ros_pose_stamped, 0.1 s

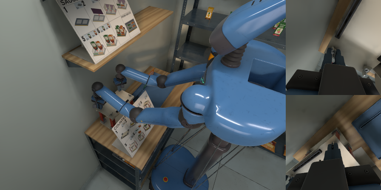R 707 -36 1035, 14 0 -99, -51 -86 -7, 4. L 715 196 1033, 14 0 -99, -96 -26 -13, 13. Base. Camera 53 691 1984, 35 -59 -73, -85 -53 2
right_pose: {position: {x: 0.7070, y: -0.0359, z: 1.0354}, orientation: {x: -0.961, y: 0.267, z: -0.068, w: 0.020}}
right_gripper: {position: 0.0040}
left_pose: {position: {x: 0.7150, y: 0.1962, z: 1.0329}, orientation: {x: -0.791, y: 0.608, z: -0.055, w: 0.040}}
left_gripper: {position: 0.0125}
base: {forward: 0.0000, left: 0.0000, turn_left: 0.000}

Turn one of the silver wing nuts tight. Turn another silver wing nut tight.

right_pose: {position: {x: 0.7073, y: -0.0359, z: 1.0344}, orientation: {x: -0.956, y: 0.284, z: -0.068, w: 0.020}}
right_gripper: {position: 0.0122}
left_pose: {position: {x: 0.7156, y: 0.1958, z: 1.0321}, orientation: {x: -0.777, y: 0.626, z: -0.054, w: 0.041}}
left_gripper: {position: 0.0106}
base: {forward: 0.0001, left: -0.0002, turn_left: 0.000}
